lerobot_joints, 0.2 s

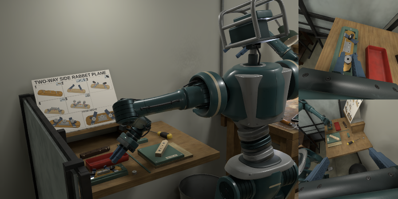R joints 87 60 -47 86 -52 92 -50, 466 -248 456, 14 81 -58, 99 -7 14, 110. L joints 65 83 -98 118 -143 100 140, 302 535 73, -6 76 -65, 100 7 -1, 20. Torso joints 484. Base. Camera -957 913 714, 88 -40 -27, -42 -90 -5
{"right_j1.pos": 86.9, "right_j2.pos": 60.0, "right_j3.pos": -46.9, "right_j4.pos": 86.2, "right_j5.pos": -52.2, "right_j6.pos": 91.7, "right_j7.pos": -49.8, "right_grip.pos": 100, "left_j1.pos": 65.1, "left_j2.pos": 82.8, "left_j3.pos": -98.5, "left_j4.pos": 118.1, "left_j5.pos": -143.1, "left_j6.pos": 100.2, "left_j7.pos": 139.8, "left_grip.pos": 18, "t1.pos": 483.8, "forward.pos": 0.0, "left.pos": 0.0, "turn_left.pos": 0.0}

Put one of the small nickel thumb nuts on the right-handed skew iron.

{"right_j1.pos": 87.0, "right_j2.pos": 60.0, "right_j3.pos": -46.9, "right_j4.pos": 86.2, "right_j5.pos": -52.2, "right_j6.pos": 91.7, "right_j7.pos": -49.8, "right_grip.pos": 100, "left_j1.pos": 64.4, "left_j2.pos": 83.8, "left_j3.pos": -98.7, "left_j4.pos": 116.8, "left_j5.pos": -143.9, "left_j6.pos": 97.6, "left_j7.pos": 139.3, "left_grip.pos": 0, "t1.pos": 483.8, "forward.pos": -0.1, "left.pos": 0.0, "turn_left.pos": 0.0}
